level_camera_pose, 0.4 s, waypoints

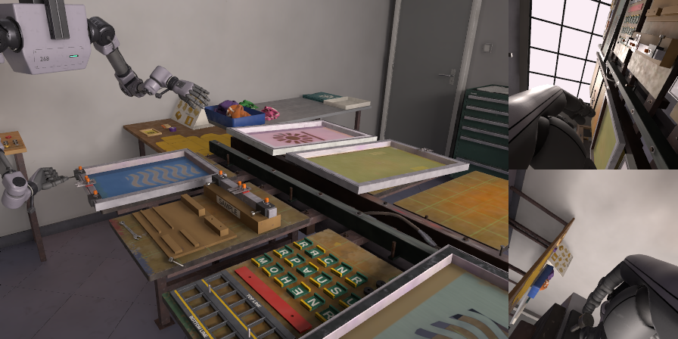R -814 649 1567, 84 0 54, -54 -13 83, 4, tips 13 32 124, 21 58 125, 5 44 63, -12 42 56, -28 39 51. L -253 385 1773, 65 74 18, -52 26 81, 96, tips 15 12 123, 26 -105 124, 5 -106 125, -16 -106 122, -40 -102 103. Base. Camera 668, 0 36 93, 100 0 0
R297662642584500554446487583004t500500500i500500500m500500500r500500500l500500500 L437596693565574518448526581096t500500500i500500500m500500500r500500500l500500500 B500500500

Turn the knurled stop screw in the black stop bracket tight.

R296662642584500554448473581000t506515496i499490496m500501500r500501500l500501500
